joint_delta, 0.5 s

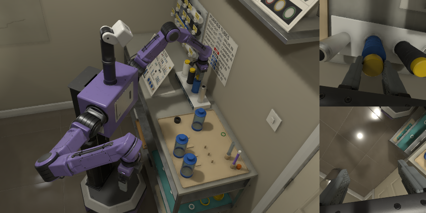R joints 169 78 43 108 -1 -156 95, 380 -409 400, 0 0 -100, 0 100 0, 94. L joints 151 25 -42 93 20 -58 5, 389 596 189, 0 0 -100, -64 77 0, 39. Torso joints 825. Base. Camera 644 -883 1366, -23 66 -72, 91 40 7

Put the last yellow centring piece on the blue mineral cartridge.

L501500499515496516493490 B500500500
